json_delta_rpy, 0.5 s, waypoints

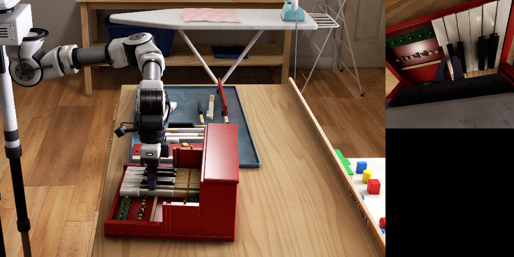R 624 -426 66, 0 0 -100, 10 100 0, 14. Base. Camera 654 -1842 843, 5 91 -40, 100 -5 1

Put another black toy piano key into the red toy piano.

{"arm": {"position": {"x": 19.7, "y": 178.5, "z": 14.7}, "rotation": {"roll": -0.1, "pitch": 0.0, "yaw": -22.4}}}
